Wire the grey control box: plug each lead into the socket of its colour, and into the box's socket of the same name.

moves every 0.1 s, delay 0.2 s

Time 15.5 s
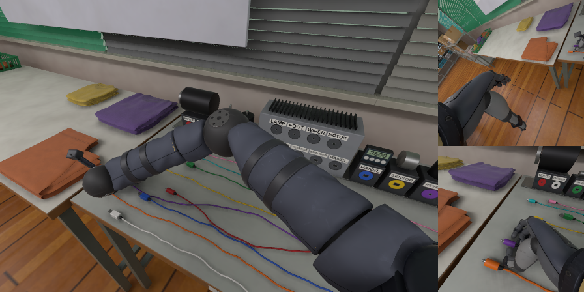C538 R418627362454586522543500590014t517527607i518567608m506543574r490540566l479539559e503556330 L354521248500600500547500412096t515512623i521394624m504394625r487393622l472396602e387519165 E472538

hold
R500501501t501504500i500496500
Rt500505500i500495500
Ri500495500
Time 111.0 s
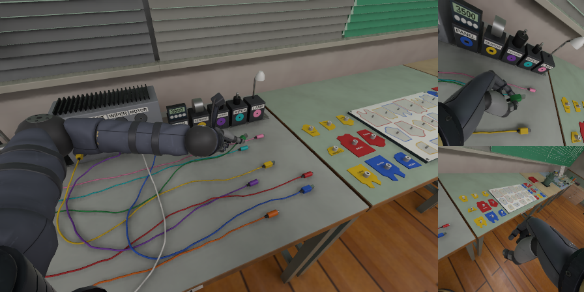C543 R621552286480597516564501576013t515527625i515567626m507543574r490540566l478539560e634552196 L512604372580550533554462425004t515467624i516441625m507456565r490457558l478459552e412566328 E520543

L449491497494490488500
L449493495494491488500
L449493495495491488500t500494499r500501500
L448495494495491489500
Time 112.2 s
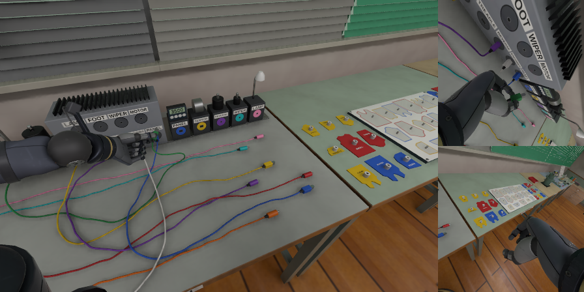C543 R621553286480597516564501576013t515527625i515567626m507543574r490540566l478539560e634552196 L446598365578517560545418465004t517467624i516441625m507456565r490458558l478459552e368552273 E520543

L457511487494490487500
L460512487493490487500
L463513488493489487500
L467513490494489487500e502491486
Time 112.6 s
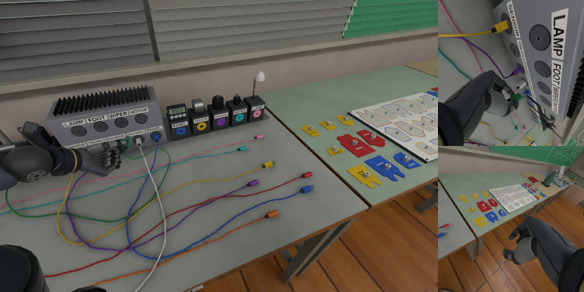C543 R621553286480597516564500576013t515527625i515567626m507543574r490540566l478539560e634552196 L426602359570508571531407479004t517467624i516441625m507456565r490458558l478459552e366546256 E520543

L470513492494489487500e499510480
L476513494494489486500
L481514496494490486500
L486515500494492489500t499493498i501507498
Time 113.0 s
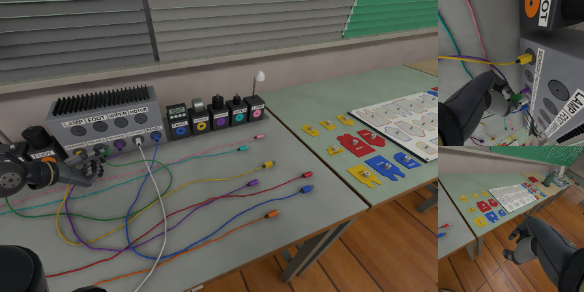C543 R621552286480597516564501576013t515527625i515567626m507543574r490540566l478539560e634552196 L410607355557501582512401493004t517467624i516441625m507456565r490458558l478459552e366545247 E520543

L490513503496494492500
L495508504498496495500
L497503504
L499501503499500500500
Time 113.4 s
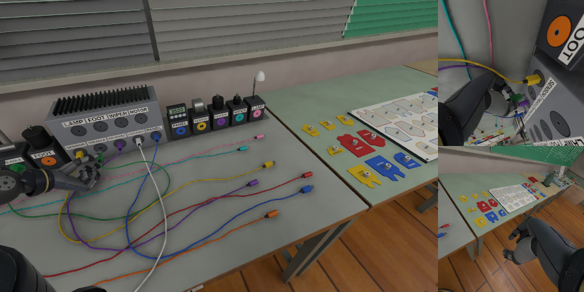C543 R621552286480597516564501576013t515527625i515567626m507543574r490540566l478539560e634552196 L405612356549499587500400499004t516467624i516441626m507456565r490458558l478459552e366551245 E520543

L499500502
hold
hold
hold
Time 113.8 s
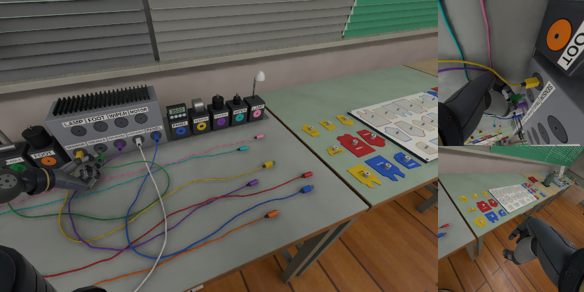C543 R621552286480597516564500576013t515527625i515567626m507543574r490540566l478539560e634552196 L404613357549500587500400500004t516467624i516441626m507456565r490458558l478459552e366551246 E520543

L499499504499503501500
L498498508498505501500
L497499508
L497500506499501500500
L498500505
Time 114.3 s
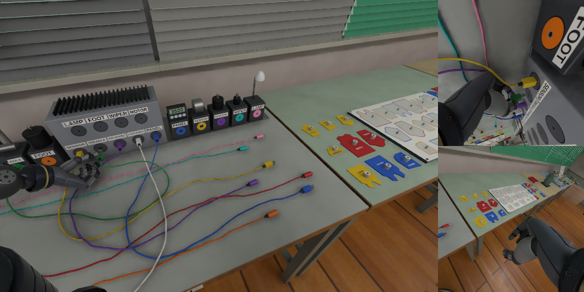C543 R621552286480597516564500576013t515527625i515567626m507543574r490540566l478539560e634552196 L404612359552502585501400502004t516467624i516441626m507456565r490458558l478459552e366553247 E520543

L499499505
L499499504
L499499504
hold
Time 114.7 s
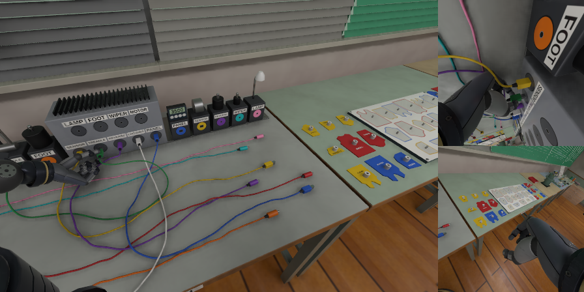C543 R621552286480597516564500576013t515527625i515567626m507543574r490540566l478539560e634552196 L403612361553503585501400503004t515467624i516441626m507456565r490458558l478459552e366554249 E520543

Lt501492498i502509497r500499499
L499500502t501490497i502511496m500500499l500500499
Lt501489497i502512496
Lt501487496i502513495m500499498r500499499
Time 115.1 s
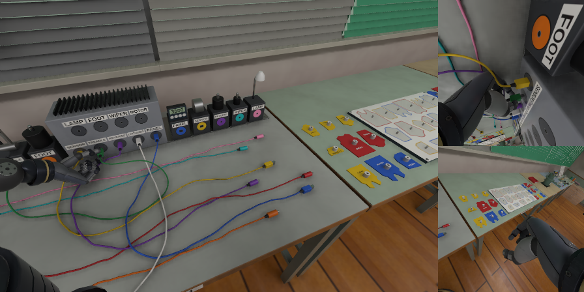C543 R621552286480597516564500576013t515527625i515567626m507543574r490540566l478539560e634552196 L403612362553503585500400503003t515466624i516441626m507456565r490458558l478459552e366554250 E520543

Lt501486496i502514495
Lt502486496l501499499
Lr500500499
hold
L499499503t503478492i504522491m500501501r500501500l500500501
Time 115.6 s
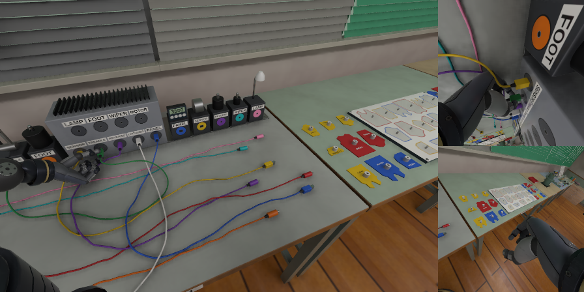C543 R621552286480597516564500576013t515527625i515567626m507543574r490540566l478539560e634552196 L403612362553503585500400503003t514466624i516441625m507455563r490457556l478458551e366554250 E520543

L498498505499500500500t505467484i507533482
L498498507498500499500t505464481i507536479
L497498509498500499500r500499500
L498497510498500499500i508537479m500499499l500500499
L497496510498499499500
